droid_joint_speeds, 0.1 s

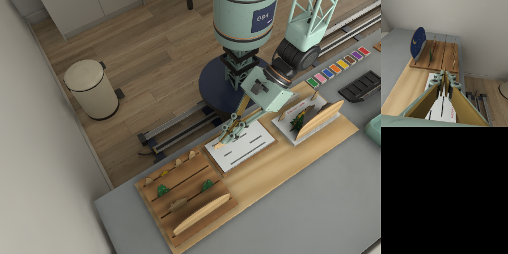R joints 27 49 131 62 -45 1, 537 -496 118, 1 -71 -70, -100 0 -1, 2. Torso joints 149. Camera 895 -783 965, -47 21 -86, 54 84 -8

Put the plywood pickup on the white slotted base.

[-0.29, 0.11, 0.17, 0.03, -0.11, 0.37, 1.00, 0.000]
